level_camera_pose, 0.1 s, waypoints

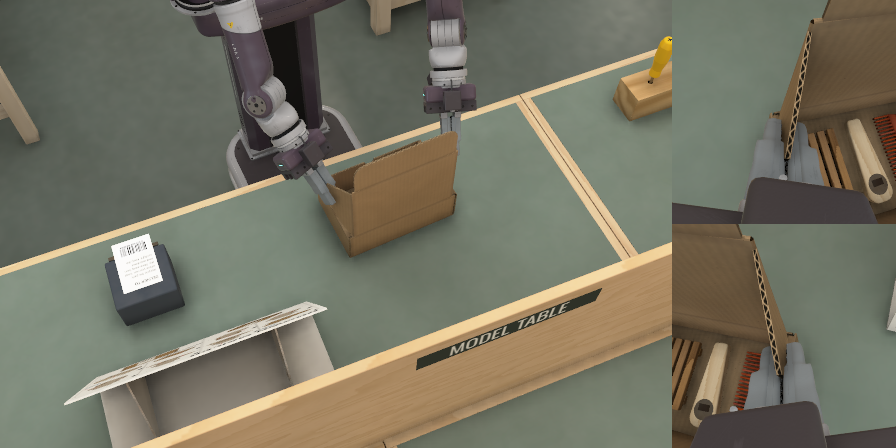R -61 1218 821, 50 71 -49, -70 0 -72, 6. L 172 1218 924, 4 71 -70, -100 1 -5, 6. Base. Camera 1380, -4 85 53, 100 4 0
R485804455550571451430500428006 L543804481504571430400501495006 B500500500

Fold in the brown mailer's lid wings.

R487804457539571442417500444000 L540805481518571432403500475000
